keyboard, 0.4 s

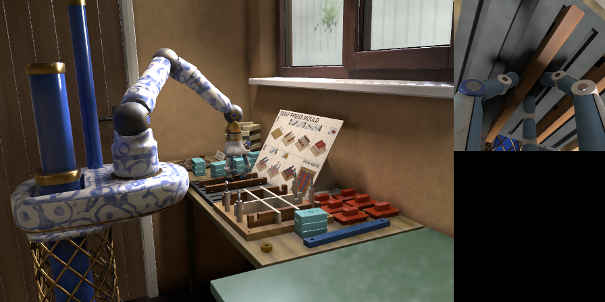R 17 441 1529, 0 100 -1, 37 -1 -93, 34, tips 0 -25 147, 21 13 146, -22 12 146. Base. Camera 468, -1 21 98, 100 4 0

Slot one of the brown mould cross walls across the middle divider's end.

> f1 w1 x8 thumb 0 5 0 index -4 -2 0 middle 4 -2 0
